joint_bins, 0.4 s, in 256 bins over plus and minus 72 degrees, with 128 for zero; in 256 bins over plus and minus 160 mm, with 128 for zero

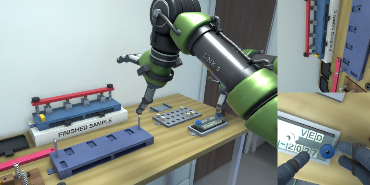R joints 14 18 70 32 -103 51, 570 -281 81, 17 -2 -98, 41 -91 9, 39, tips 0 -29 146, 12 28 147, -12 28 147. L joints 0 -9 130 0 -105 0, 520 220 290, 83 0 -55, -55 0 -83, 126, tips 0 75 145, 12 -74 147, -12 -74 147. Torso joints 842. Base. Camera 42 534 471, 77 -54 -34, -57 -82 2

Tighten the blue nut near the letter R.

116 126 132 92 118 70 80 128 128 128 128 128 128 128 128 128 128 128 128 128 128 128 255 128 128 128 128 128 128 128 128 128 128 128 128 128
